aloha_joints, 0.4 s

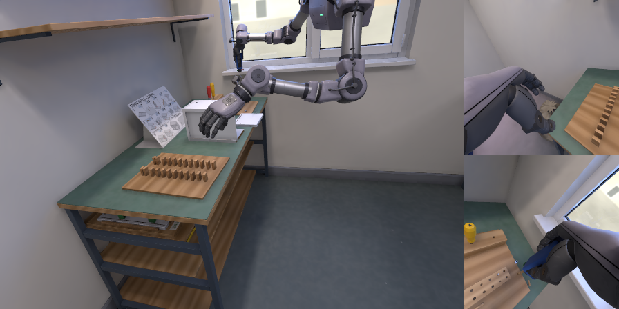R joints 13 54 77 20 -78 65, 448 -726 1139, 1 1 -100, 29 -96 -1, 35, tips 15 20 124, 22 69 125, 5 70 126, -13 68 122, -32 64 110. L joints 0 24 105 -3 -55 60, 541 433 1095, 42 -13 -90, -71 -66 -24, 65, tips 15 -6 124, 24 -87 125, 5 -87 125, -14 -86 122, -36 -87 109. Torso joints 656. Base. Camera 426 1240 1417, 7 -88 -47, -99 -2 -11
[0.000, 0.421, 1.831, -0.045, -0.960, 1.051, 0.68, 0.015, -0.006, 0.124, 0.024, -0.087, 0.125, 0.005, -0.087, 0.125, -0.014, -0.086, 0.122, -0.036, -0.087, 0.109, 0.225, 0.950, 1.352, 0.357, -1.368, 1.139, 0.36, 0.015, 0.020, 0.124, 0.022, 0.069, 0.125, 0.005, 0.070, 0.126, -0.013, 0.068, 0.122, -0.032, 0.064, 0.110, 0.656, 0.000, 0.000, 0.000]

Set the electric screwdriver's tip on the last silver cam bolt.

[0.001, 0.420, 1.831, -0.046, -0.960, 1.050, 0.68, 0.015, -0.007, 0.124, 0.024, -0.087, 0.125, 0.005, -0.087, 0.125, -0.014, -0.087, 0.122, -0.037, -0.087, 0.109, 0.165, 0.970, 1.349, 0.481, -1.170, 0.893, 0.21, 0.019, 0.058, 0.110, 0.021, 0.048, 0.118, 0.005, 0.057, 0.121, -0.013, 0.062, 0.120, -0.032, 0.064, 0.110, 0.657, 0.000, 0.000, 0.000]
